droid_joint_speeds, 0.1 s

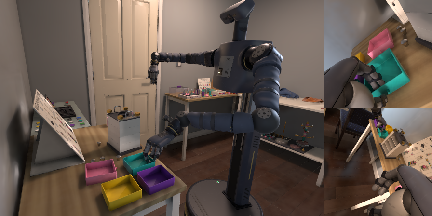R joints 75 90 -74 98 124 -74 -67, 420 -430 267, 0 1 -100, 34 94 1, 29, tips 15 25 124, 24 69 125, 6 69 125, -10 40 66, -22 40 59. L joints 33 40 -60 95 -3 -65 80, 592 242 26, 25 8 -97, -92 -30 -26, 16, tips 15 -32 124, 23 -62 126, 6 -62 125, -10 -40 66, -22 -39 59. Torso joints 757. Base. Camera 744 903 437, -27 -93 -26, -96 27 3

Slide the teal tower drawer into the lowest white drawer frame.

[0.00, -0.01, 0.00, -0.01, 0.00, 0.00, 0.00, 0.70, 0.000, 0.000, 0.000, 0.000, 0.000, 0.000, 0.000, 0.000, 0.000, 0.000, 0.000, 0.000, 0.000, 0.000, 0.000, 0.00, -0.01, 0.00, -0.01, 0.00, 0.00, 0.00, 0.95, 0.000, 0.000, 0.000, 0.000, 0.000, 0.000, 0.000, 0.000, 0.000, 0.000, 0.000, 0.000, 0.000, 0.000, 0.000, 0.000, 0.000, 0.000, 0.00]
